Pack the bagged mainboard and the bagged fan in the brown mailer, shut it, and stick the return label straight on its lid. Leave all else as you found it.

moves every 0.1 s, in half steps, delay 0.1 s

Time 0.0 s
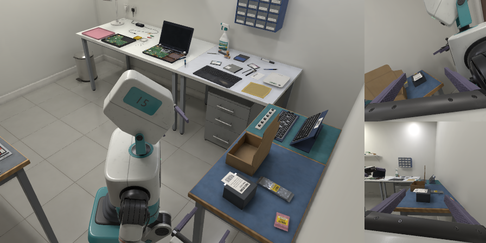C537 R531725397558507581580512442128e452783356 L496715517552507415416525451128e435779562

hold
R500496500 L500496500
R500488500e500488500 L500488500e500488500
R500476500e499476503 L500478500e499476498
R500466500e499464503 L500466500e500466496
R500458500e500458500 L500458500e501458502
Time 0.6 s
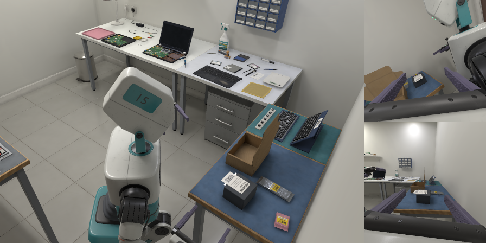C537 R531720397558507581580512442128e452778355 L496710517552507415416525451128e435775563

R500448500e505452493 L500448500e503450510
R500450500e503454494 L500448500e503452510
R500454500e502456495 L500452500e501454506
R500460500e498460501 L500460500e499460498
R500460500e499460503 L500462500e500462496
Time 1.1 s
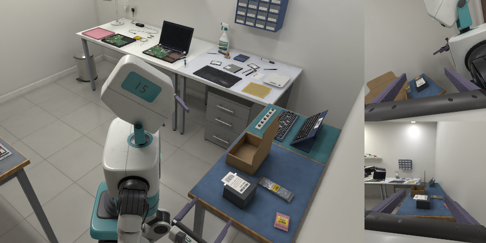C537 R531707397558507581580512442128e453765354 L496697517552507415416525451128e436762565

R500460500e499460503 L500460500e501460497
R500458500e500458500 L500458500e500458500
R500458500e500458500 L500458500e500458500
R500458500e500458500 L500458500e500458500
R500460500e501460502 L500458500e500460500
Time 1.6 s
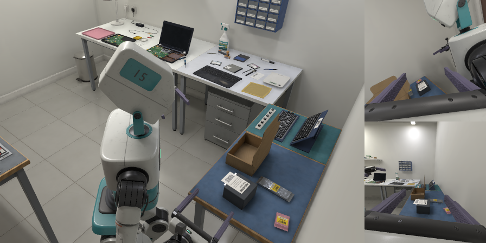C537 R531697397558507581580512442128e453756354 L496686517552507415416525451128e436753564

R500460500e499460503 L500460500e499460498
R500460500e499460503 L500460500e498460496
R500458500e498458501 L500460500e499460498
R500458500e500458500 L500458500e500458500
R500460500e498460501 L500460500e501460497
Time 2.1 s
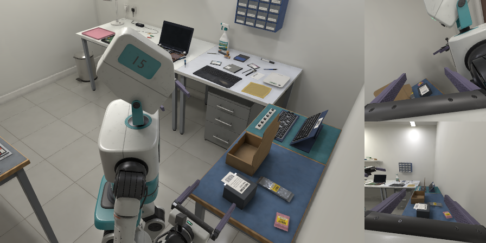C537 R531684397558507581580512442128e453743354 L496674517552507415416525451128e436739564

R500468500e495464507 L500468500e497466490
R500478500e492472511 L500478500e497476486
L500490500e498488492
hold
hold
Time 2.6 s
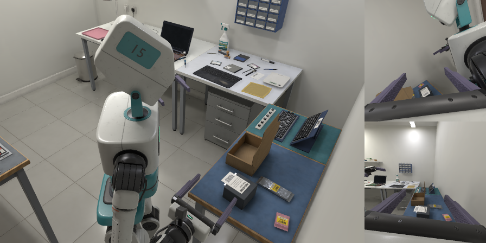C537 R531680397558507581580512442128e452737356 L496669517552507415416525451128e435734562

hold
hold
hold
B499500503
B498500509
B497500517
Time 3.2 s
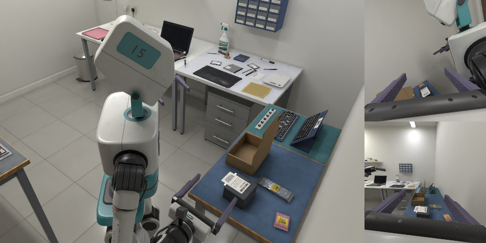C537 R531679397557507582581512442128e452737356 L495669517552507415417525451128e435734562

B495500525
B493500532
B491500539
B490499546
R501500502 B489499553
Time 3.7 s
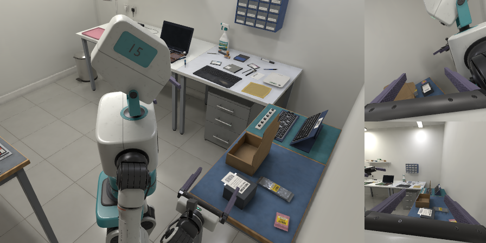C537 R534679407548507588587512452128e459737357 L485669523562507422423525441128e421734561

B488499559
L498500501 B487500564
B486499568
B485499572
B484499576
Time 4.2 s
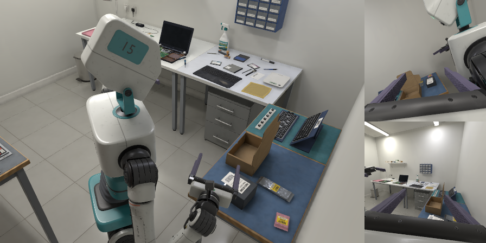C537 R536679432523507597596512477128e479737364 L458669530580507441441525423128e385734548

R500498500 B483499579
B483499581
B482499583
B482498583
B482498583
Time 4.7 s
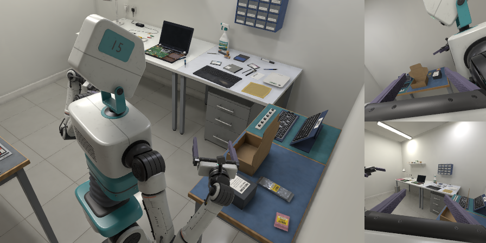C537 R531679457495507600599512504128e493737374 L429669529594507465465525410128e357734530

B483499583
B483499582
B484499579
B484499576
R502500499500500500500 B485499572
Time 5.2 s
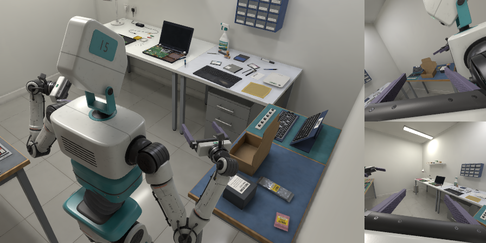C537 R517679483462507592592512537128e509737395 L396669518600507498497525403128e326734491

R500500500 B486499568
B487499563
B487499558
B489499553
B490500546
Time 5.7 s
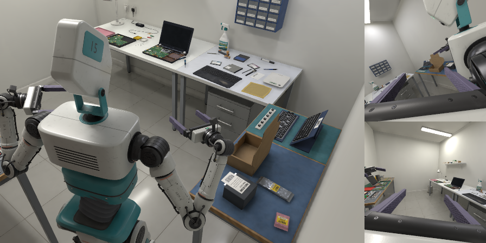C537 R503679497443507582582512556128e515737407 L378669505598507520517525405128e316734467

B492500539
R502500499 B493500532
B495500525
B497500517
R502502499 L501500502 B498500509
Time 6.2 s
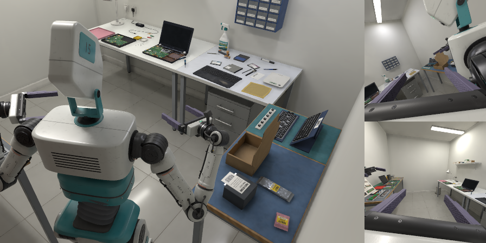C537 R494679504433507574574512566128e516737417 L368669496595507532529525408128e311734448

B501500503
B508500500
L501500502 B517500499
R500500504 B527500500
B536500500
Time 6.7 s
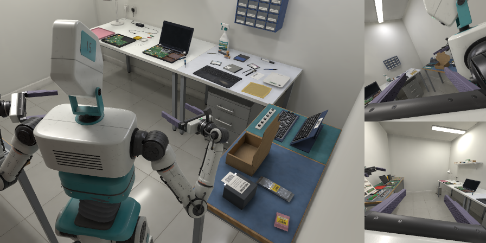C537 R494679509433507574574512566128e517737422 L369669500594507533530525408128e311734450

R499500503 B544500500
B550500500
B556500500
B562500499
B566500499
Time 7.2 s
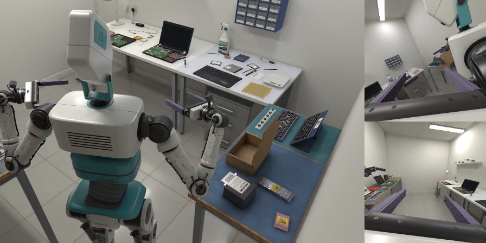C537 R498679535433507574574512566128e521737446 L373669527594507533530525408128e315734474

B568500499
B569500500
B568500500
B567500499
B564500499
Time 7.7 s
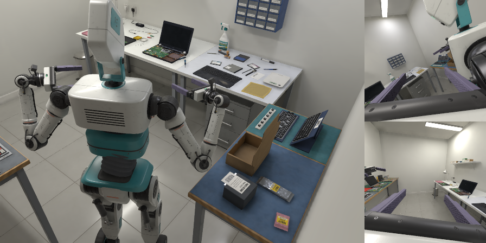C537 R504679575433507574574512566128e527737489 L379669567594507532530525408128e322734518

B560500500
B555500500
B548500499
B540500499
B532500500
